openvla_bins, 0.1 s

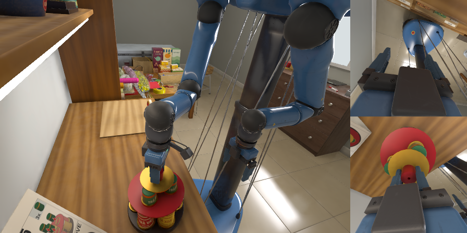R -57 185 565, -8 84 53, 25 -50 83, 38. L 237 201 687, -8 85 53, -45 -50 74, 94. Base. Camera 645, 8 -85 -53

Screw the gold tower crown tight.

128 128 128 125 164 150 0 128 128 128 128 128 128 255 128 128 128
